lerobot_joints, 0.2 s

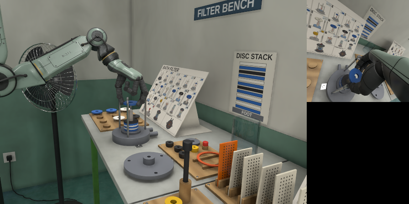R joints -37 -5 124 -21 -88 32, 455 214 148, -1 0 -100, 100 0 -1, 48, tips 20 22 149, 31 89 150, 8 89 150, -13 52 68. Torso joints 769. Base. Camera 657 -651 353, -13 97 -23, 99 13 1
{"j1.pos": -37.4, "j2.pos": -5.0, "j3.pos": 123.8, "j4.pos": -21.3, "j5.pos": -88.3, "j6.pos": 32.1, "grip.pos": 42, "thumb_x.pos": 19.7, "thumb_y.pos": 21.8, "thumb_z.pos": 148.6, "index_x.pos": 30.6, "index_y.pos": 88.7, "index_z.pos": 149.9, "middle_x.pos": 8.0, "middle_y.pos": 89.3, "middle_z.pos": 150.0, "ring_x.pos": -13.3, "ring_y.pos": 52.1, "ring_z.pos": 67.5, "t1.pos": 769.2, "forward.pos": 0.0, "left.pos": 0.0, "turn_left.pos": 0.0}

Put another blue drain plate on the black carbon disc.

{"j1.pos": -37.3, "j2.pos": -6.7, "j3.pos": 120.2, "j4.pos": -21.3, "j5.pos": -83.2, "j6.pos": 34.0, "grip.pos": 29, "thumb_x.pos": 20.4, "thumb_y.pos": 34.1, "thumb_z.pos": 146.7, "index_x.pos": 29.8, "index_y.pos": 81.9, "index_z.pos": 148.8, "middle_x.pos": 8.0, "middle_y.pos": 82.7, "middle_z.pos": 148.6, "ring_x.pos": -13.3, "ring_y.pos": 52.2, "ring_z.pos": 67.5, "t1.pos": 769.2, "forward.pos": 0.2, "left.pos": 0.0, "turn_left.pos": 0.0}
